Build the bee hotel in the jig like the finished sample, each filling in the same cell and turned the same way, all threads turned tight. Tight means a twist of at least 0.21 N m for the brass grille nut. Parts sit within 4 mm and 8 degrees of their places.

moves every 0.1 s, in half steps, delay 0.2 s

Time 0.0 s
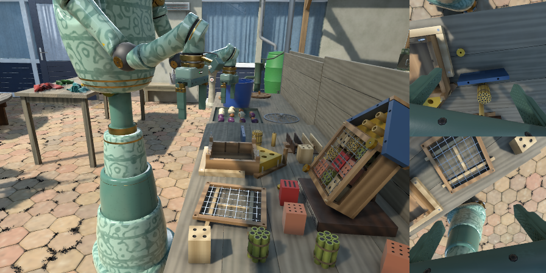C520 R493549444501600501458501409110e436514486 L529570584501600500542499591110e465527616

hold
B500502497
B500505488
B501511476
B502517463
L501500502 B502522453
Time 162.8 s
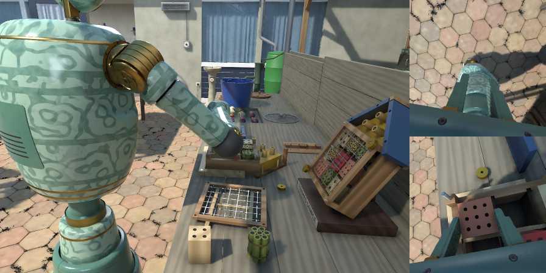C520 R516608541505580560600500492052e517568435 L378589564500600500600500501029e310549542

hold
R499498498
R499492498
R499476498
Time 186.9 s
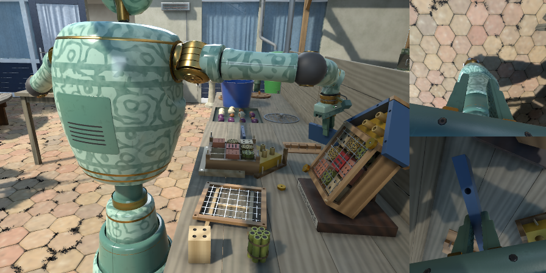C520 R617585504513599508418515445013e569517440 L384589579500600500598500522029e323549543

R460498500498462504500
R460498500498462504500
R460498500497462502500
R461500502497462502500
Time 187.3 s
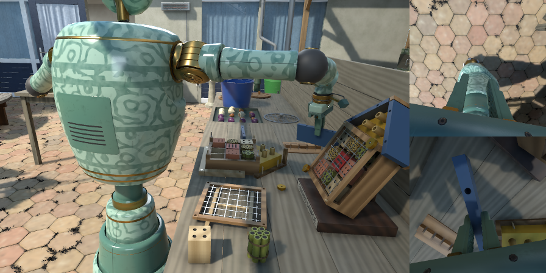C520 R608585504508599510437512424013e568515437 L384589579500600500598500522029e323549543

R461500502497462502500
R461500499497464502500
R460498500497464502500
R460498500497462502500
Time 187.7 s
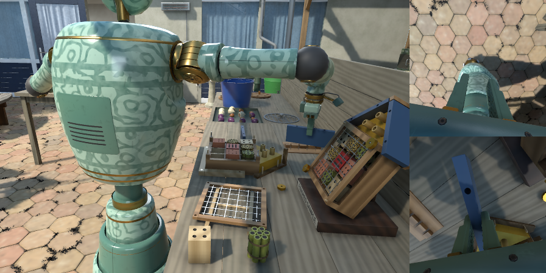C520 R600585504504600509461510409013e568513435 L384589579500600500598500522029e323549543

R460498500497462502500e498502494
R460500500497462502500e501506494
R461500499496462501500
R462498501497462499500
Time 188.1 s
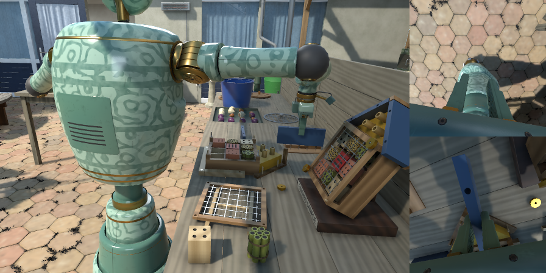C520 R591585504501600507488507401013e567513433 L384589579500600500598500522029e322549544

R461500499496462501500
R461498502496462501500
R461498502497464502500
R461498499497464499500
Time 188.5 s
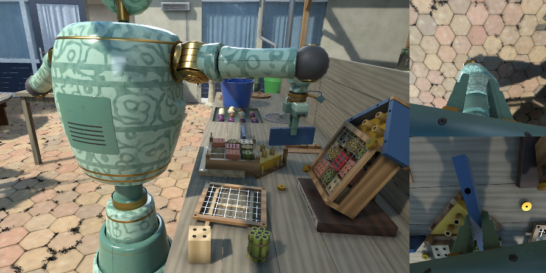C520 R583585504499600504517504402013e567513433 L384589579500600500598500522029e323549544

R461500499497462499500
R461500499497462499500
R462498501497464499500
R467498500497466499500
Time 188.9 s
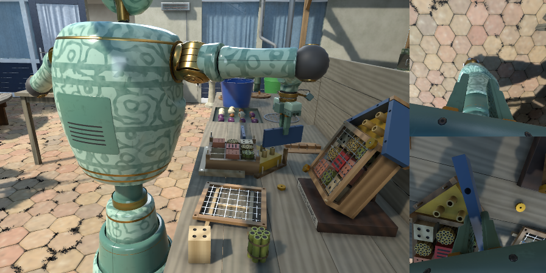C520 R573585505499600502547502412013e567513433 L384589579500600500598500522029e323549544

R474500500497474499500
R481500500499482498500
R490498499500490500500
hold
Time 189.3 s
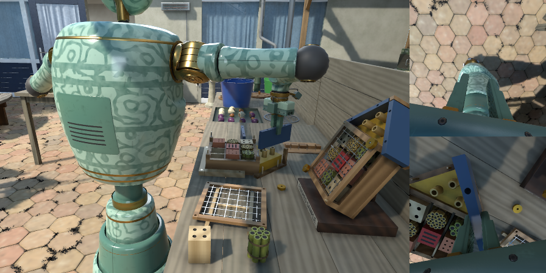C520 R568585505500600500562500422013e567513434 L384589579500600500598500522029e323549544

hold
hold
R499516498
R498532497501500502500
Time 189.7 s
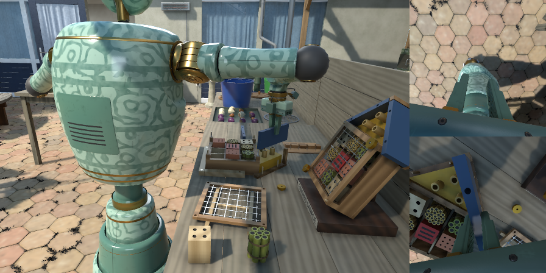C520 R567585505500600500565500424013e567513434 L384589579500600500598500522029e323549544

R499536498
R501530497
R500518500
hold
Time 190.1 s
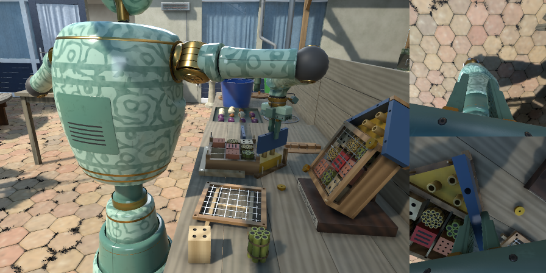C520 R567591504499600500565501424013e568514435 L384589579500600500598500522029e323549544

hold
hold
R499500498
R499506498499500498500
R499518498
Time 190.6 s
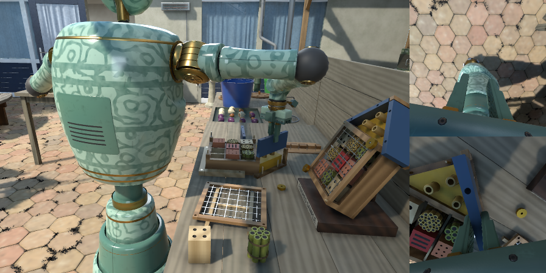C520 R567593504499600500565501424013e568515435 L384589579500600500598500522029e323549544

R500528500
R500534500
R500536500
R499534498
